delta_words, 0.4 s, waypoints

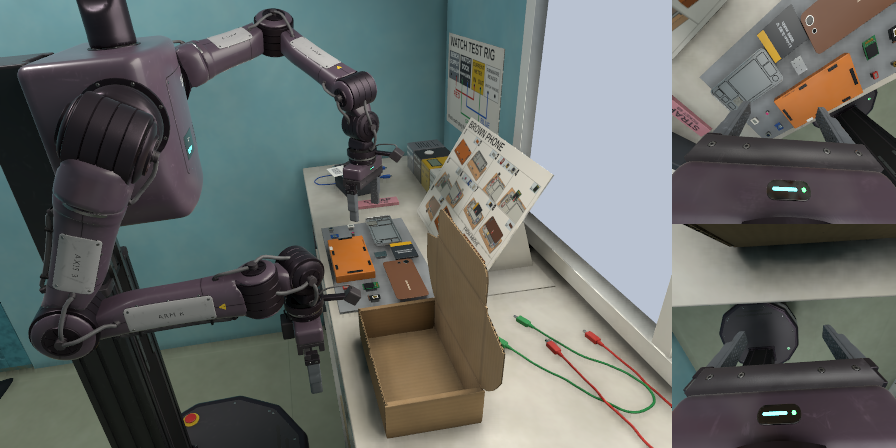R -97 642 663, 0 100 0, 17 0 -99, 110. L 30 514 1044, 0 100 0, -53 0 -85, 95. Base. Camera 1395, -4 47 88, 100 8 0

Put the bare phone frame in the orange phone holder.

R right 0 tipaway 0 L right 15 down 21 away 24 cw 17 close 5 B500500500
